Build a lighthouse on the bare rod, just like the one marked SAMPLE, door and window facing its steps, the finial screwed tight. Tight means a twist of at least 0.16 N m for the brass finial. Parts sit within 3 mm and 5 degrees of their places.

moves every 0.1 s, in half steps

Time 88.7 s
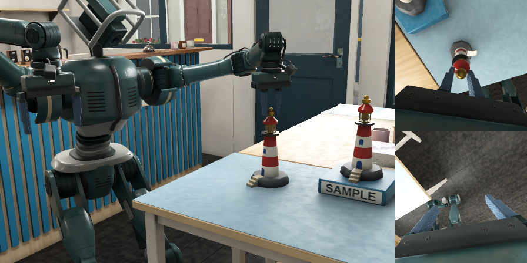C513 R412555504500600500419500442110e345494537 L555566580500600500405500468030e542532651

hold
L500500500500494500500
L500500500500456500500
L500500500500418500500
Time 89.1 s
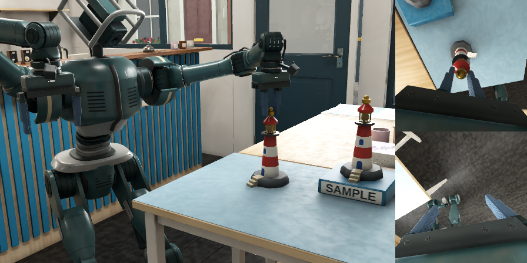C513 R412555504500600500419500442110e345494537 L555566580500600500410500455030e542532651

L499500498500402500500
L499500498500398500500e499494498
L500500500500398500500
L500500500500398500500
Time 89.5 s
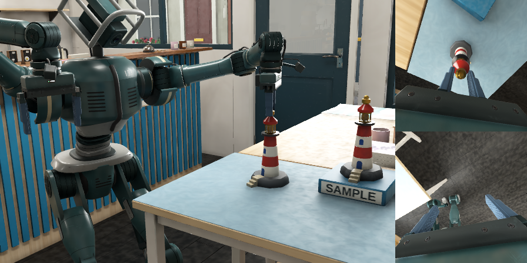C513 R412555504500600500419500442110e345494537 L555566580500600499475500403030e542532651

L501500502500398500500e499494503
L500500500500398500500
L500500500500398500500
L500500500500398500500
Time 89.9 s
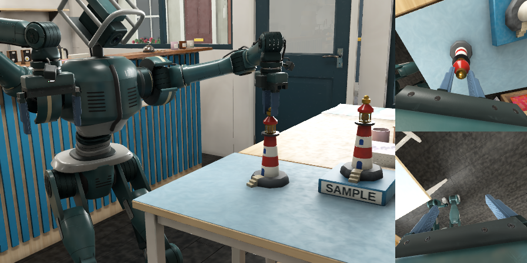C513 R412555504500600500419500442110e345494537 L555566580500600499551499414030e542531651

L500500500500398500500e499492498
L500500500500400500500
L500500500500398500500
L500500500501398502500
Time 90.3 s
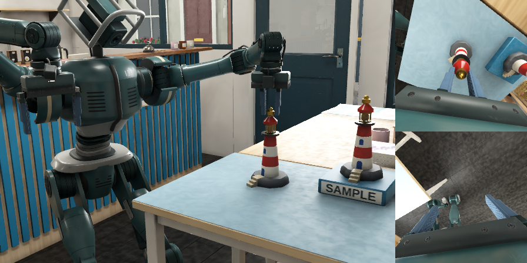C513 R412555504500600500419500442110e345494537 L555566580501600500597499474030e542531651

L500500500501398502500e498492501
L500500500500398500500
L500500500499398498500
L500500500500398500500
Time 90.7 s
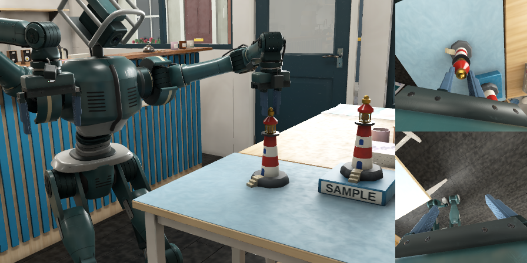C513 R412555504500600500419500442110e345494537 L555566580501600499587500549030e541530652

L500500500500398500500e498492501
L500500500500398500500
L500500500500398500500
L500500500500398500500
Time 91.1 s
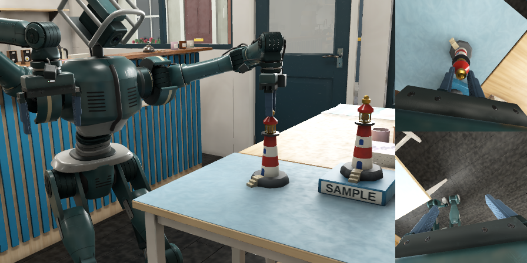C513 R412555504500600500419500442110e345494537 L555566580500600500527500596030e541529652

L500500500500398500500e498492501
L500500500500398500500
L500498500498398501500
L500500500500398500500e498494501
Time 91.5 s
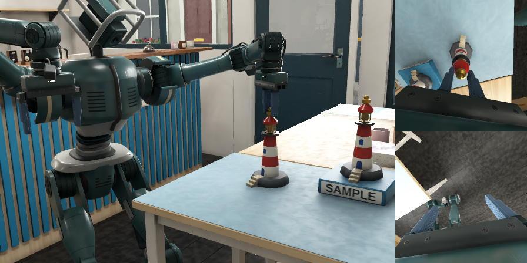C513 R412555504500600500419500442110e345494537 L555566580500600500452500588030e541528652

L500502500500398500500
L500500500500406500500
L501500502500442500500
L500500500500480500500
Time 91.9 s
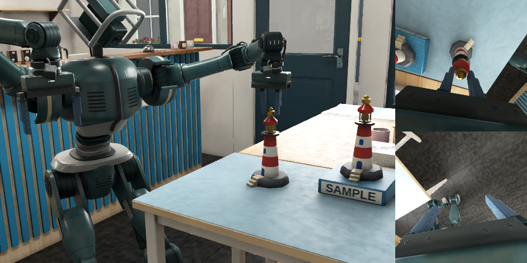C513 R412555504500600500419500442110e345494537 L555566580500600500413500549030e541527652

hold
hold
L500500500500500500469
hold
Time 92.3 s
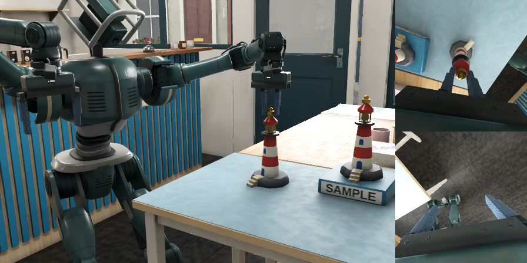C513 R412555504500600500419500442110e345494537 L555566580500600500413500549024e541527652

hold
hold
L500500500500508500500
L500500500500548500500e499496503
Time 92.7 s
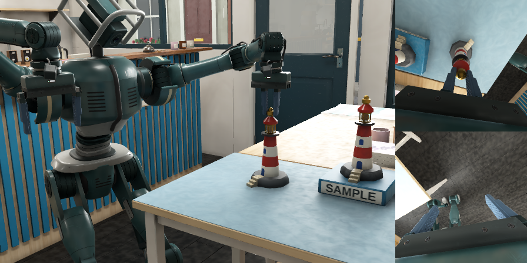C513 R412555504500600500419500442110e345494537 L555566580500600500417500555023e541527652

L500500500500588500500
L500500500500606500500
L500500500500608500500
L500500500500610500500e500502500
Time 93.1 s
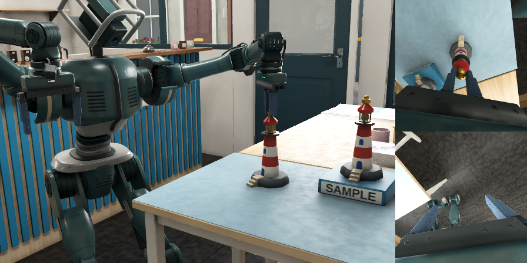C513 R412555504500600500419500442110e345494537 L555566580500600500481500598023e541528652

L500500500500610500500
L500500500500610500500
L500500500500610500500
L500500500500610500500e500500500
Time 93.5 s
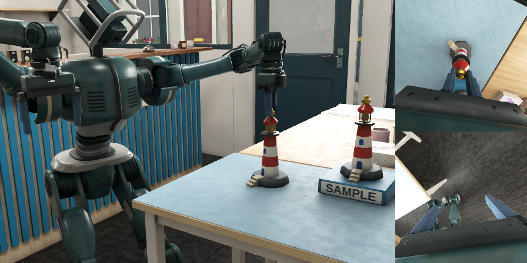C513 R412555504500600500419500442110e345494537 L555566580500600500561500580023e541529652

L500500500500608500500
L500500500500608500500
L500500500500610500500
L500500500500610500500e500500500
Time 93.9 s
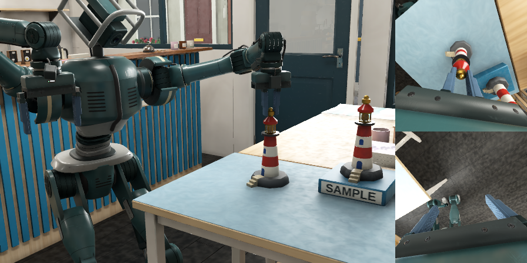C513 R412555504500600500419500442110e345494537 L555566580500600500598500519023e541530651

L499500498500610500500
L499500498500610500500
L499500498500608500500
L499500498500610500500e500500500
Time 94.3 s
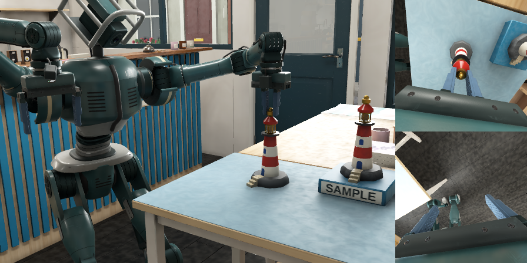C513 R412555504500600500419500442110e345494537 L555566580500600500573499432023e542531651

L498500501500610500500
L498500501500610500500
L497500499500610500500
L497500499500608500500e500500500
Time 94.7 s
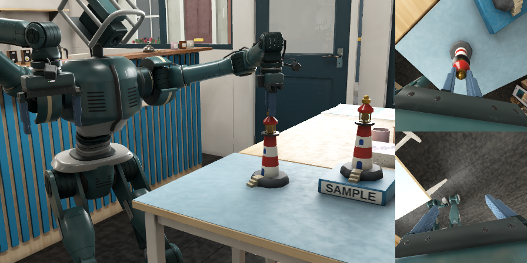C513 R412555504500600500419500442110e345494537 L555566580500600499499499400023e542532651

L497500499500610500500
L498500501500610500500
L498500501500610500500e501502497
L498500501500610500500
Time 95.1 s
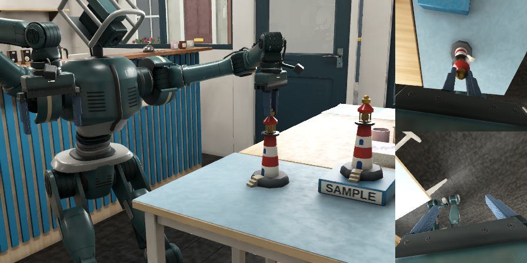C513 R412555504500600500419500442110e345494537 L555566580500600499425500434023e542532651

L498500501500602500500
L498500501500564500500
hold
hold
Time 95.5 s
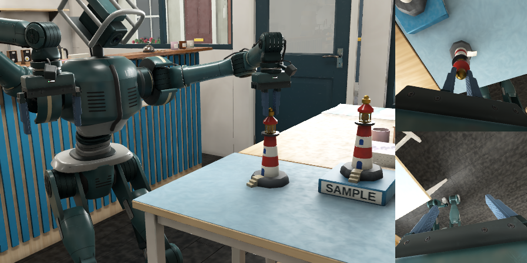C513 R412555504500600500419500442110e345494537 L555566580500600499405500468023e542533651

hold
L498500501500500500510
L498500501500500500508
hold
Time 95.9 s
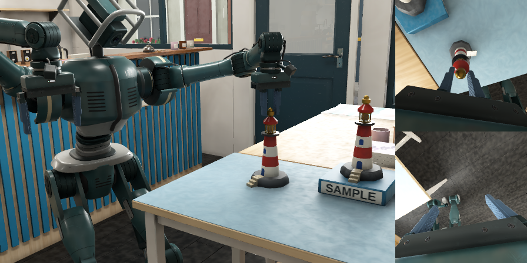C513 R412555504500600500419500442110e345494537 L555566580500600499405500468031e542533651

hold
L502502499500474500500e499496503
L500500500500432500500
L500500500500402500500
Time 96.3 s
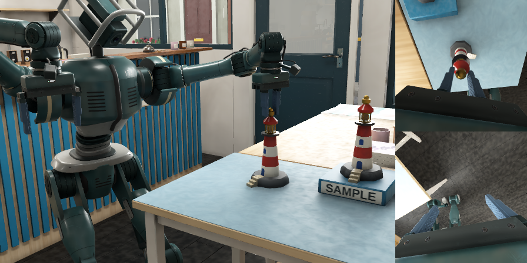C513 R412555504500600500419500442110e345494537 L555566580500600499421500438031e542533651

L500500500500394500500e499496503
L500500500500392500500
L500498500500392500500
L500500500501394502500e498492501
